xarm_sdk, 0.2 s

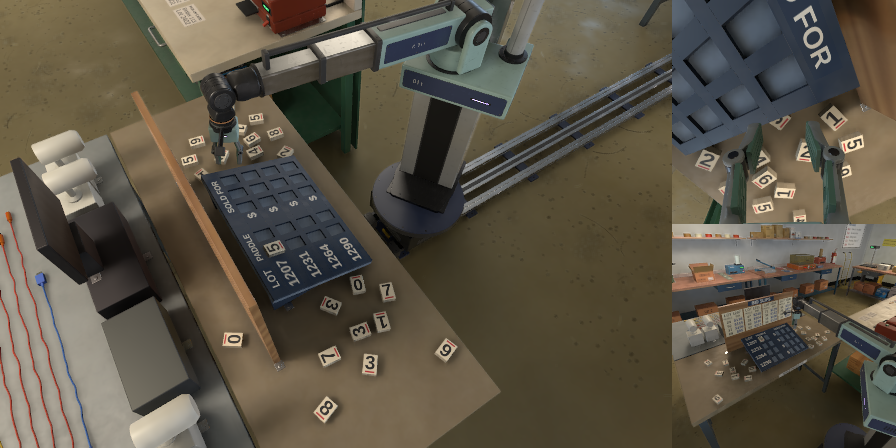R 667 -445 134, 9 -5 -99, 50 -86 9, 46. Base. Camera 1271 192 1100, -47 -23 -85, -44 90 0
arm.set_servo_cartesian([667.5, -445.3, 133.5, 174.8, -3.1, 30.7])
arm.set_gripper_position(406)
base.move(0.0, 0.0, 0.0)

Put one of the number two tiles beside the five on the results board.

arm.set_servo_cartesian([631.1, -498.6, 102.5, 177.3, -1.7, 24.1])
